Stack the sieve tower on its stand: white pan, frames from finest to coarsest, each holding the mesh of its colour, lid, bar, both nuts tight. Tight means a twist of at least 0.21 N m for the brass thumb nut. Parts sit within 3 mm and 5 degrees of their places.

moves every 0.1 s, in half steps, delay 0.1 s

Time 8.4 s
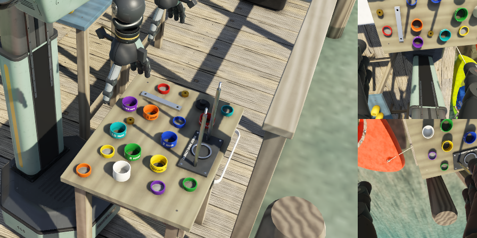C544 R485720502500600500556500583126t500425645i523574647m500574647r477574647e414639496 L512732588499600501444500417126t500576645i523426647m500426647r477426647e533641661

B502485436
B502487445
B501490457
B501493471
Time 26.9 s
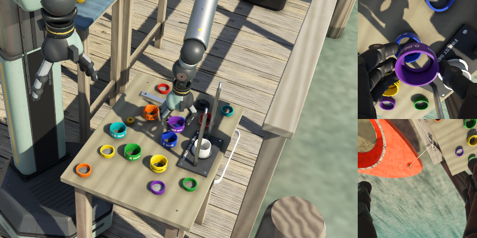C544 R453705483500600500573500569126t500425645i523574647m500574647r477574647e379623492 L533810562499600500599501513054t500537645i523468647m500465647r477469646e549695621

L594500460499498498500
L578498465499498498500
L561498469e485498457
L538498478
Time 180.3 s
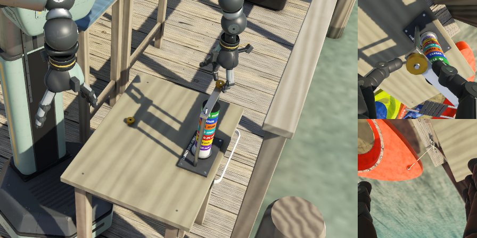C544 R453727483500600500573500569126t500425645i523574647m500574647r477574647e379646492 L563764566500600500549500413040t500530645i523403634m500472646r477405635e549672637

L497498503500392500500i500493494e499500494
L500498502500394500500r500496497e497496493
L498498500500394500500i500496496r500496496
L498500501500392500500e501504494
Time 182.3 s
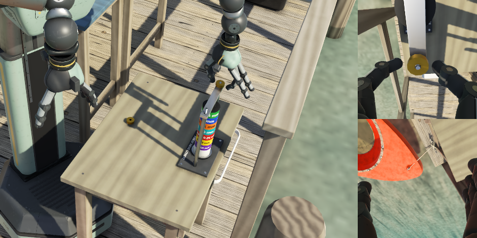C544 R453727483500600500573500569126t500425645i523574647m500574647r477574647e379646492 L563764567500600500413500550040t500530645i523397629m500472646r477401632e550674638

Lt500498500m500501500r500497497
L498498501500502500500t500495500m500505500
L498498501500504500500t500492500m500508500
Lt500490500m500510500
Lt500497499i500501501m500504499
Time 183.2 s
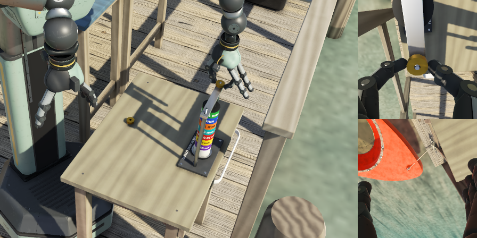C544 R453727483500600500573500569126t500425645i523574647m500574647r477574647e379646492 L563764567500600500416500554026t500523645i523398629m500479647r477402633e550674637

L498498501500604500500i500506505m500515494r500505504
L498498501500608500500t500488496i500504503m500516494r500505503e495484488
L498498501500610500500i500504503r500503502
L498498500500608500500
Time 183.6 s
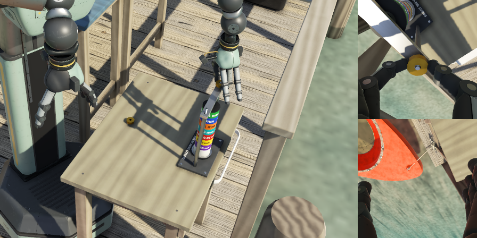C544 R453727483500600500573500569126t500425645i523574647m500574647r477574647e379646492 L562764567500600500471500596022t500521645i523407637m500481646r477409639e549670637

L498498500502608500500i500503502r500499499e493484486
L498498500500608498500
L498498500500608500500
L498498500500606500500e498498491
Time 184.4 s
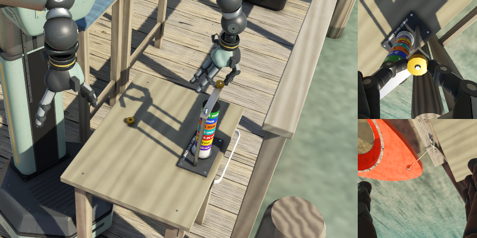C544 R453727483500600500573500569126t500425645i523574647m500574647r477574647e379646492 L562764567499600500598500522022t500521645i523411640m500481646r477413641e547666636

L497496497500606500500
L497498497500608500500i500499499r500501500
L496498499500606500500e501504496
L496496499500608500500r500502501
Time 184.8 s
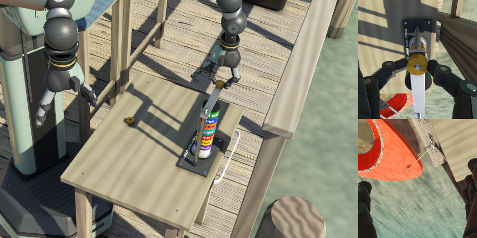C544 R453727483500600500573500569126t500425645i523574647m500574647r477574647e379646492 L563764567500600500583500444022t500521645i523413642m500481646r477412641e547666635

L496498499500606500500r500505503
L496498499500606500500e501504494
L496498499500608500500
L496498499500608500500e503508497
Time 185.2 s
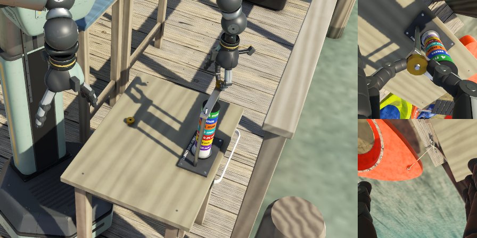C544 R453727483500600500573500569126t500425645i523574647m500574647r477574647e379646492 L563764567500600500517500401022t500521645i523416643m500481646r477416643e547666635

L496498499500608500500
L496498499500608500500e499500496
L496496501500606500500e502506499
L496498501500604500500
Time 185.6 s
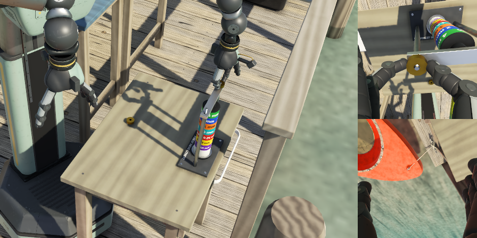C544 R453727483500600500573500569126t500425645i523574647m500574647r477574647e379646492 L563765567500600500439500421022t500520645i523416643m500480646r477418644e547666635

L498498501500606500500
L498496501500600500500
L498498501500564500500
hold
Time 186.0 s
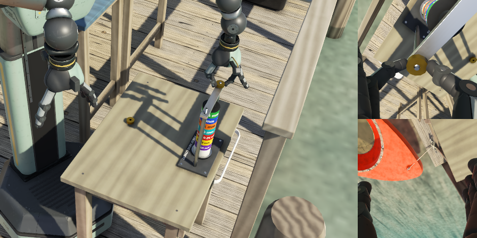C544 R453727483500600500573500569126t500425645i523574647m500574647r477574647e379646492 L562764567500600500401500487022t500520645i523416643m500480646r477418644e546665635

hold
hold
hold
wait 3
L498498501500504500500t500495498i500497499m500509497
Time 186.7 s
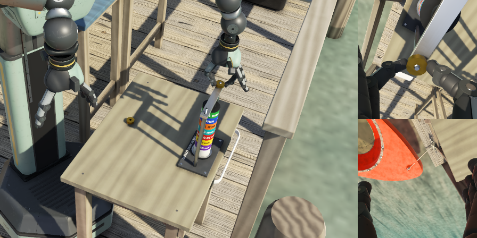C544 R453727483500600500573500569126t500425645i523574647m500574647r477574647e379646492 L562765567500600500400500497022t500520645i523416643m500480646r477418644e546664635

L498498501500498500500t500499500i500499500m500501500
L498498501500458500500t500501500m500499500
L498498501498416500500i500502501
L499498504498396500500t500501500m500499500e506516501
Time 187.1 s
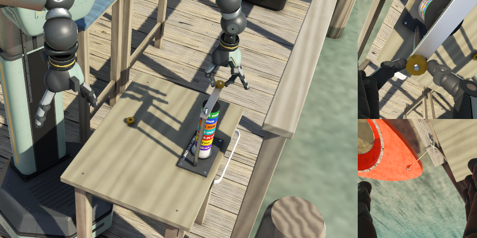C544 R453727483500600500573500569126t500425645i523574647m500574647r477574647e379646492 L562764566500600500401500485025t500521645i523415643m500479647r477418644e547665635

L499498504500392500500t500501500i500501501r500499499
L498498501500392500500t500505500i500496498m500496500r500495497
L498500501500390500500t500508500i500488492m500494500r500488492
L500500502500390500500t500506500i500488491m500495500r500487491
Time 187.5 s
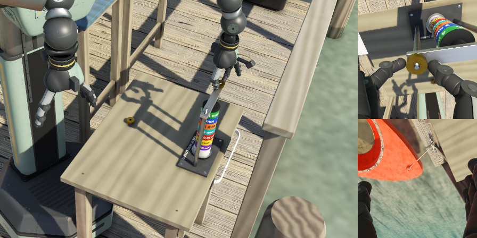C544 R453727483500600500573500569126t500425645i523574647m500574647r477574647e379646492 L562764567500600500452500413031t500525645i523414642m500476647r477415642e548669636

L500498502500394500500i500492494r500488491e505512497
L498498501498394500500i500490492r500491493
L498498501498392500500i500490492r500493495e501504496
L498498501500392500500e498496491
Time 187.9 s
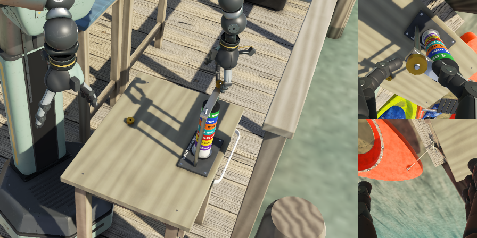C544 R453727483500600500573500569126t500425645i523574647m500574647r477574647e379646492 L563765567500600500531500405040t500530645i523404635m500472647r477401632e549672637

L498496500500392500500
L498500501500392500500i500498498e499500494
L497500503500392500500e497496493
L498496501500394500500
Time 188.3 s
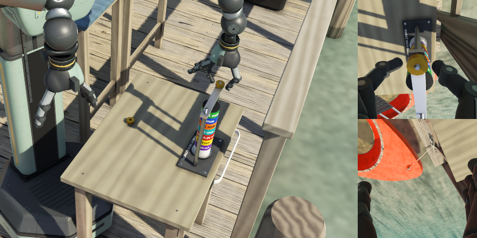C544 R453727483500600500573500569126t500425645i523574647m500574647r477574647e379646492 L563765567500600500591500458040t500530645i523399630m500472647r477398629e549672637

L498498501500390500500i500497498e501504494
L500500502498390500500e499496494
L498498501498392500500i500498498
L498498501500394500500e499502494
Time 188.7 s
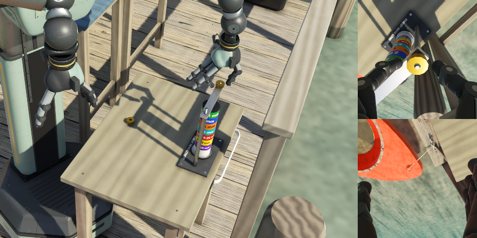C544 R453727483500600500573500569126t500425645i523574647m500574647r477574647e379646492 L563764567500600500592500538040t500530645i523398629m500472647r477398630e549672637

L498498501500394500500e497496493
L498496500500390500500
L498498501500392500500e499500494
L498500501498392500500e497492495
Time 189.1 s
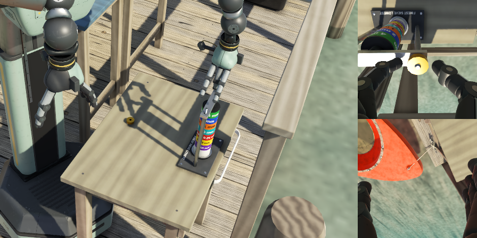C544 R453727483500600500573500569126t500425645i523574647m500574647r477574647e379646492 L563764567500600500535500594040t500530645i523397629m500472647r477398630e549673637

L498498501498394500500
L499498504500392500500e501504496
L500498502500394500500e499498494
L498496500498390500500
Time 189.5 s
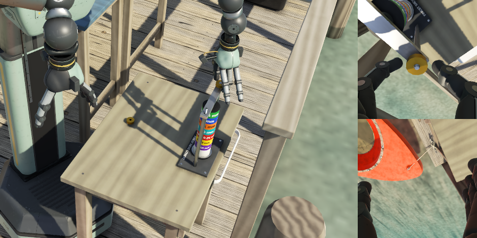C544 R453727483500600500573500569126t500425645i523574647m500574647r477574647e379646492 L563764567500600500456500590040t500530645i523397629m500472647r477398630e549672637

L498500501500398500500e503510497
L497500503500438500500
hold
L498498501500498500500
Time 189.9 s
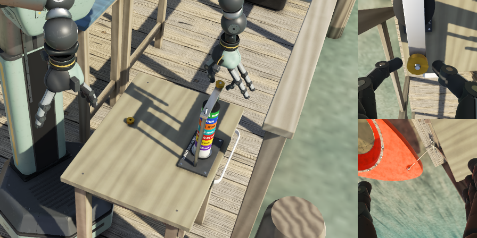C544 R453727483500600500573500569126t500425645i523574647m500574647r477574647e379646492 L563764567500600500413500550040t500530645i523397629m500472647r477398630e550673637

L498498501500500500500
hold
Lt500498500m500503500
L498498501500504500500t500494500m500506500
L496498501500506500500t500491500m500509500
Lt500495500m500506500
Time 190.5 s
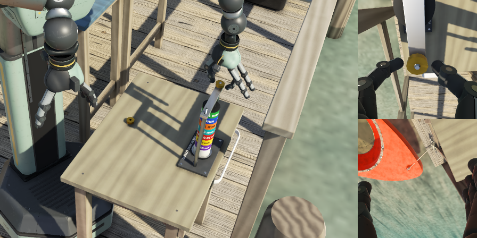C544 R453727483500600500573500569126t500425645i523574647m500574647r477574647e379646492 L563764567500600500414500551036t500528645i523397629m500474647r477398630e550673637

Lt500495500m500506500
Lt500499500m500503499
L498498501500508500500t500496499i500502502m500508497r500501501
L498498501500546500500t500492497i500506505m500514494r500504503
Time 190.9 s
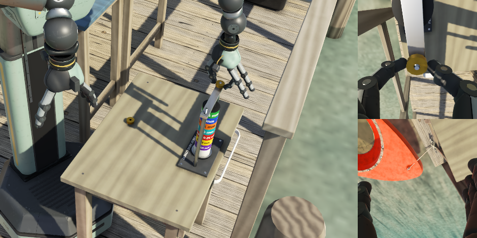C544 R453727483500600500573500569126t500425645i523574647m500574647r477574647e379646492 L562764567500600500415500552025t500522645i523397629m500479648r477398630e550673637

L498498501500586500500t500489496i500506505m500517493r500507506
L498498501500602500500i500506505r500506505e494484490
L498498501500606500500i500506505m500517494r500506505
L498496501500606500500i500506505r500506505
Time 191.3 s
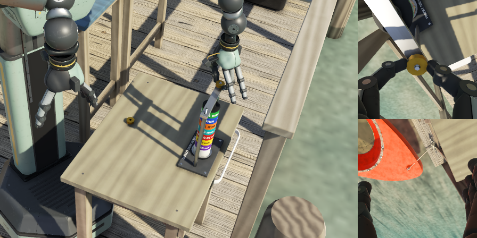C544 R453727483500600500573500569126t500425645i523574647m500574647r477574647e379646492 L563765567500600500454500589022t500521644i523403634m500481646r477403634e549671637

L498496501500608500500i500507505r500506504e494482490
L498498501500608500500
L498498500500608500500r500504502
L498496500500606500500i500503502r500505503
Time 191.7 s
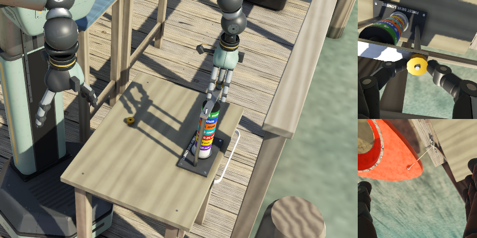C544 R453727483500600500573500569126t500425645i523574647m500574647r477574647e379646492 L563765567500600500534500594022t500521645i523410640m500481646r477410639e548668636

L498498501500608500500m500516495r500505503
L498498501500608498500r500505503e499500494
L498496501500606498500e503510497
L498498501500606500500
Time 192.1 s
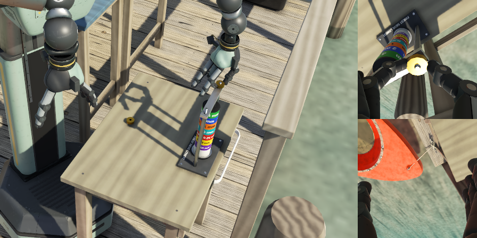C544 R453727483500600500573500569126t500425645i523574647m500574647r477574647e379646492 L563765567500600500591500541022t500521645i523413641m500481647r477416643e547666635

L498498501500606500500
L498498500500608500500e499500494
L498498500500610500500
L498498501500606500500e501504494
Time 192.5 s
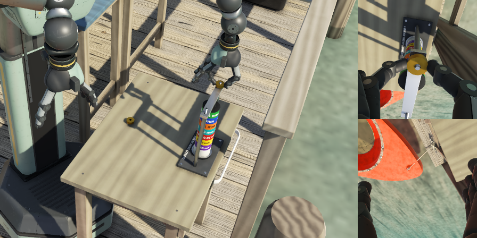C544 R453727483500600500573500569126t500425645i523574647m500574647r477574647e379646492 L563765567500600500592500461022t500521645i523413641m500481647r477417643e547667636

L496498501500606498500
L498498501500608498500e501504494
L498498500500606500500
L496498501500608500500
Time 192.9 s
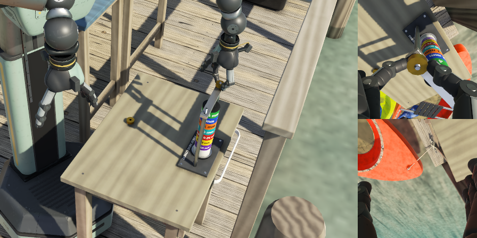C544 R453727483500600500573500569126t500425645i523574647m500574647r477574647e379646492 L563765567500600500535500406022t500521645i523413641m500481647r477417644e547667636

L496498501500608500500e503508497
L496498499500608500500
L498498501500606500500
L496498501500608500500e501502496
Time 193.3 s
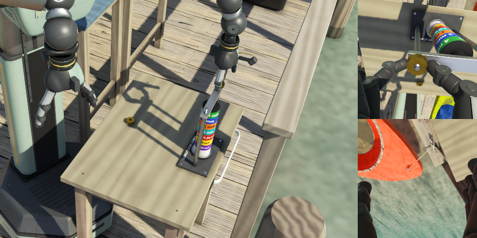C544 R453727483500600500573500569126t500425645i523574647m500574647r477574647e379646492 L563765567500600500457500410022t500521644i523413641m500481647r477417644e547667635

L496498501500608500500
L498498501500610500500
L498498501500600500500
L496498501500560500500
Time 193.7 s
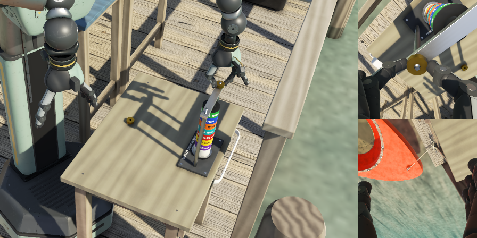C544 R453727483500600500573500569126t500425645i523574647m500574647r477574647e379646492 L563765567500600500404500471022t500521644i523413642m500481647r477417644e547665635

L498498501500520500500
hold
hold
L498498501500502500500t500492498m500513496
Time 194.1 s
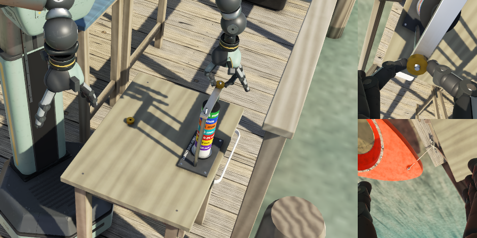C544 R453727483500600500573500569126t500425645i523574647m500574647r477574647e379646492 L563765567500600500400500498022t500521644i523413642m500481647r477417644e546664635

L498498501500498500500t500497499m500504499
L498498501500460500500t500501500m500499500
L498498501498418500500
L498498501498398500500t500501500
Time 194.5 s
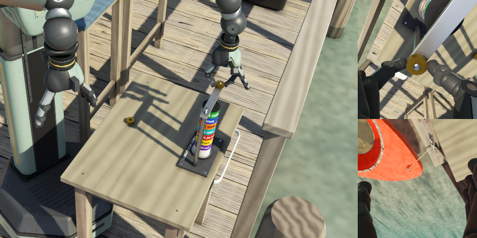C544 R453727483500600500573500569126t500425645i523574647m500574647r477574647e379646492 L562765567500600500401500486024t500522645i523413642m500479647r477417644e547665635

L498498501500396500500t500501500m500500499
L498498501500394500500t500503500m500498500e505516495
L498498501500396500500t500507500i500495496m500494499r500493496
L498498501500394500500t500508500i500492494m500494500r500488493
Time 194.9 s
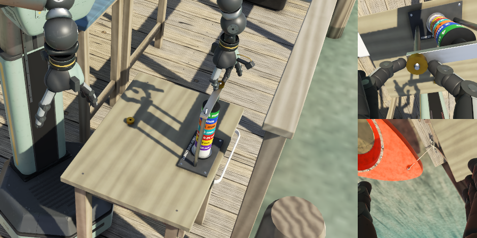C544 R453727483500600500573500569126t500425645i523574647m500574647r477574647e379646492 L562765567500600500448500414030t500524645i523413641m500477647r477417643e548669636

L500500502500396500500t500505500i500491493r500485490e505514497
L500498502498396500500t500502500i500489492m500499500r500488491
L498498501498398500500i500491493e503510497
L498500501500396500500r500495496e497496493
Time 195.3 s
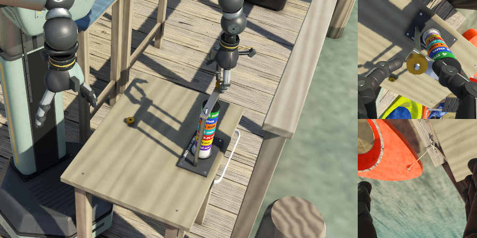C544 R453727483500600500573500569126t500425645i523574647m500574647r477574647e379646492 L563765567500600500525500403040t500530645i523401633m500472647r477402633e549672637

L498498500500396500500i500498498r500497497
L498496501500394500500e501504494
L498498501500394500500i500498498r500497497e499498494
L498498501500396500500i500497497
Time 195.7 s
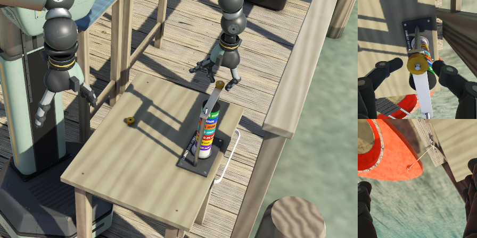C544 R453727483500600500573500569126t500425645i523574647m500574647r477574647e379646492 L562765567500600500587500450040t500530645i523400631m500472647r477401632e549673637

L498498501500396500500e501506496
L500500502498396500500e497494495
L498498501500396500500
L498496501500394500500e501504494
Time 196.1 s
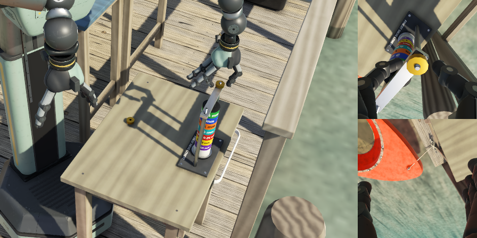C544 R453727483500600500573500569126t500425645i523574647m500574647r477574647e379646492 L563765567500600500599500517040t500530645i523400631m500472647r477400631e549672637

L498500501500396500500e499496494
L498498501498396500500
L498498501500394500500e501506494
L500500502500394500500e498496491
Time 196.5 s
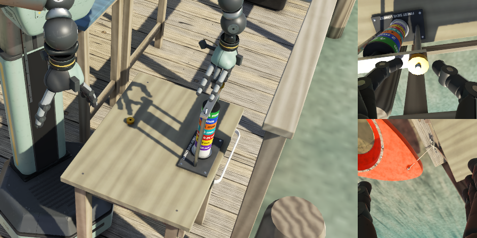C544 R453727483500600500573500569126t500425645i523574647m500574647r477574647e379646492 L562765567500600500547500588040t500530645i523400631m500472647r477400631e549673637

L498498501500396500500
L498496501498396500500e501504496
L498498501498396500500e497494495
L498498501500396500500
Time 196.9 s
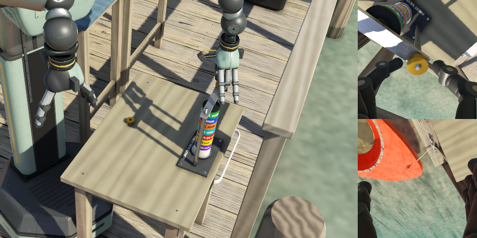C544 R453727483500600500573500569126t500425645i523574647m500574647r477574647e379646492 L563765567500600500471500596040t500530645i523400631m500472647r477400631e549673637

L498498501500402500500e501506494
L500500502500438500500
hold
L498498501
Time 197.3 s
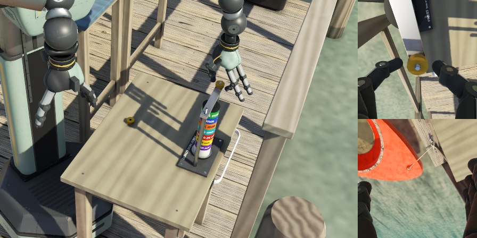C544 R453727483500600500573500569126t500425645i523574647m500574647r477574647e379646492 L563765567500600500423500564040t500530645i523400631m500472647r477400631e549673637

hold
Lt500498500i500498498m500502500r500498498
L498498501500502500500t500495500m500506500
L496498501500504500500t500492500m500509500
L496498501500504500500t500489500m500511500
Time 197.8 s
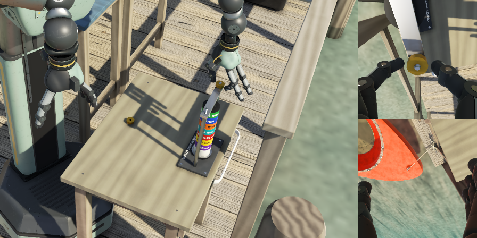C544 R453727483500600500573500569126t500425645i523574647m500574647r477574647e379646492 L563765567500600500424500565034t500527645i523400632m500476647r477400632e549673637

L498498501t500490500m500506500
L498498501500504500500t500497499m500508497r500498498
L498500501500512500500t500490495i500501500m500521491r500501500
L498500501500546500500t500482492i500503503m500532484r500503503
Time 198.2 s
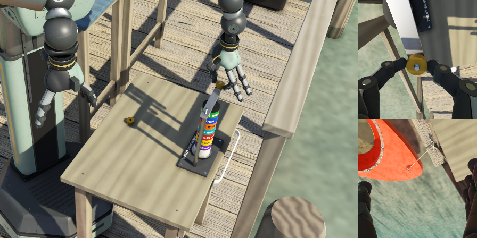C544 R453727483500600500573500569126t500425645i523574647m500574647r477574647e379646492 L562764567500600500427500568025t500522645i523401632m500479647r477401633e549673637

L498498501500582500500t500481491i500505504m500532483r500505504
L498498501500598500500t500479491i500505504m500533483r500505503e496486493
L498496501500602500500i500505504m500533484r500505503
L498496501500600500500i500504503r500505503e494482492
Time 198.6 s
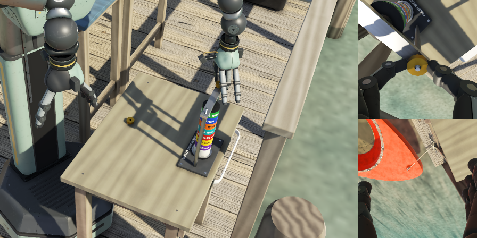C544 R453727483500600500573500569126t500425645i523574647m500574647r477574647e379646492 L562765567500600500478500598022t500521644i523407637m500481646r477408638e549671636

L498496501500600500500i500503502r500507504
L498496501500602500500
L498496501500602500500m500532484r500507504
L498496501500602500500i500502501r500506503
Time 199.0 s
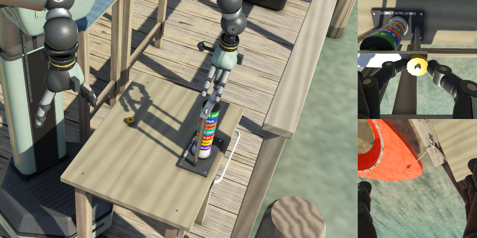C544 R453727483500600500573500569126t500425645i523574647m500574647r477574647e379646492 L562765567500600500552500585022t500521644i523411640m500481646r477415642e548668636

L498496500500600500500
L498496500500600498500i500503501r500504502e501504494
L498496500500602498500i500503502r500503501
L498496500500600500500i500504502
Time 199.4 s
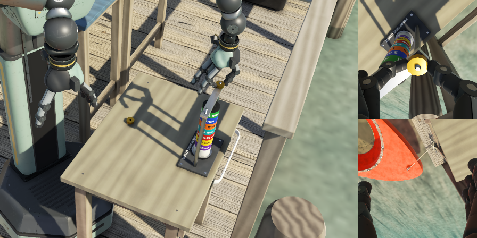C544 R453727483500600500573500569126t500425645i523574647m500574647r477574647e379646492 L562765567500600500597500525022t500521644i523414641m500481646r477421645e547667636

L498496500500600500500e501506496
L496496499500600500500
L496496499500602500500i500503501
L496496499500600500500e501502494
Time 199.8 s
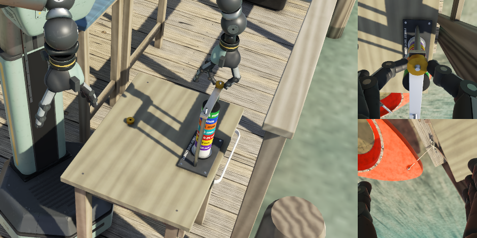C544 R453727483500600500573500569126t500425645i523574647m500574647r477574647e379646492 L563765567500600500587500451022t500521644i523418643m500481646r477422645e547667636

L496496499500600500500i500503501
L496496499500600500500i500503501
L496496499500600498500e501506496
L496496499500600498500
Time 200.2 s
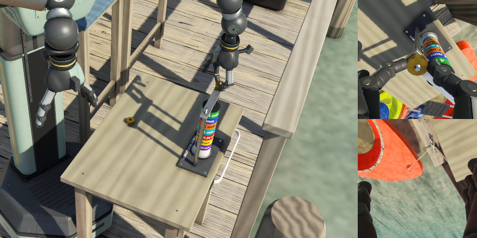C544 R453727483500600500573500569126t500425645i523574647m500574647r477574647e379646492 L563765567500600500529501404022t500521644i523422645m500481646r477422645e547666635

L496496501500602500500e501504496
L494496501500602500500
L491498502500596500500
L489496502500560500500
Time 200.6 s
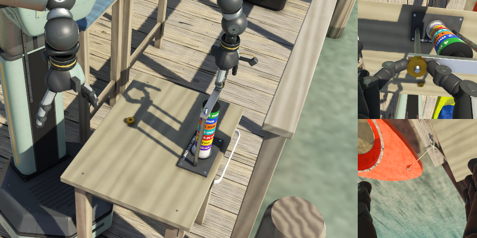C544 R454727483500600500573500569126t500425645i523574647m500574647r477574647e379646492 L563765566500600500456500410022t500521644i523422645m500481646r477422645e547667635

L491496504500522502500
hold
hold
L491498504502528500500e505512495
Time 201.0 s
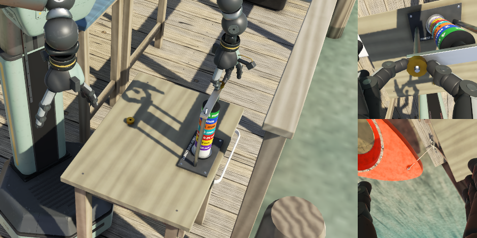C544 R453727483500600500573500569126t500425645i523574647m500574647r477574647e379646492 L563765566500600499440499420022t500521644i523422645m500481646r477422645e547666636

L491498504502552500500e507518496
L493498504500540500500
hold
hold
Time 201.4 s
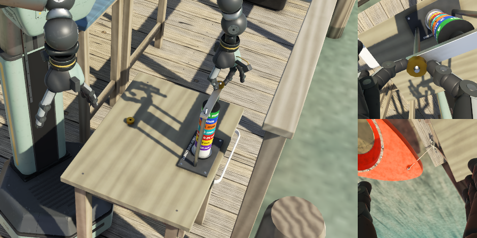C544 R453727483500600500573500569126t500425645i523574647m500574647r477574647e379646492 L563765566500600499422500438022t500521644i523422645m500481646r477422645e548668636

hold
L492498506502530500500
L492498506502554500500
L493498504500538500500
